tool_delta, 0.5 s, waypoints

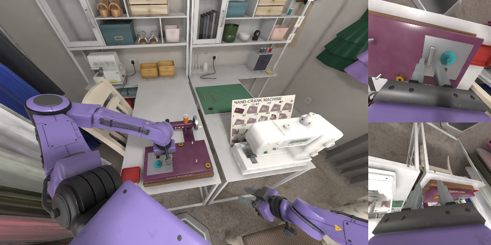R 261 599 127, -40 81 44, -74 0 -67, 40. L -88 589 296, 0 100 0, -99 0 -15, 26. Base. Camera 720, 0 74 68, 100 0 0

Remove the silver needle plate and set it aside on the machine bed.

R500500500500500500500 L501501530500500500500 B500500500
